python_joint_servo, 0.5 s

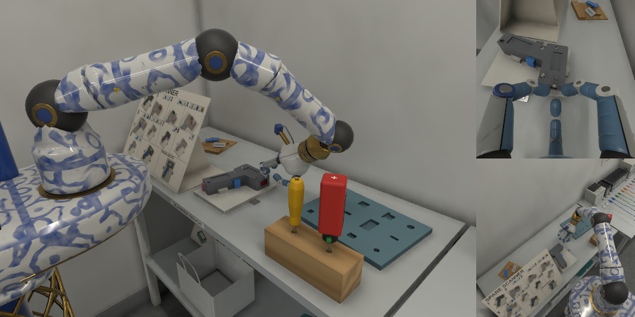R joints 40 69 9 65 30 84 -28, 525 -142 870, -6 78 -62, 93 -19 -32, 19, tips 0 -18 133, 16 9 133, -15 9 132. Torso joints 574. Base. Camera -73 -743 1303, 57 71 -42, 77 -64 -5
arm.servo_j([0.702, 1.206, 0.162, 1.133, 0.521, 1.458, -0.487])
arm.gripper.move(0.019)
arm.move_thumb(0.000, -0.018, 0.133)
arm.move_index(0.016, 0.009, 0.133)
arm.move_middle(-0.015, 0.009, 0.132)
torso.move(0.574)
base.move(0.000, 0.000, 0.000)

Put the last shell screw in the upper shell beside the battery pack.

arm.servo_j([0.751, 1.248, 0.176, 1.158, 0.614, 1.457, -0.402])
arm.move_thumb(0.000, -0.017, 0.132)
arm.move_index(0.015, 0.009, 0.133)
arm.move_middle(-0.016, 0.008, 0.132)
